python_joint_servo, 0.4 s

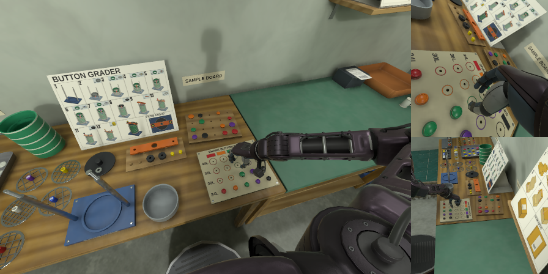R joints 75 83 -111 128 38 -32 43, 372 -248 45, 0 0 -100, 89 47 0, 27, tips 12 20 105, 20 59 105, 5 60 106, -8 34 56, -18 33 50. Torso joints 667. Base. Head -20 51. Camera 121 -29 582, 59 -21 -78, -34 -94 0
arm.servo_j([1.302, 1.442, -1.933, 2.228, 0.655, -0.560, 0.746])
arm.gripper.move(0.027)
arm.move_thumb(0.012, 0.020, 0.105)
arm.move_index(0.020, 0.059, 0.105)
arm.move_middle(0.005, 0.060, 0.106)
arm.move_ring(-0.008, 0.034, 0.056)
arm.move_little(-0.018, 0.033, 0.050)
torso.move(0.667)
base.move(0.000, 0.000, 0.000)
head.move(-0.350, 0.889)

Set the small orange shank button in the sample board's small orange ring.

arm.servo_j([1.321, 1.260, -1.826, 1.998, 0.726, -0.676, 0.931])
arm.move_thumb(0.012, 0.019, 0.105)
arm.move_index(0.020, 0.060, 0.105)
arm.move_middle(0.005, 0.060, 0.105)
arm.move_ring(-0.008, 0.033, 0.056)
head.move(-0.348, 0.889)
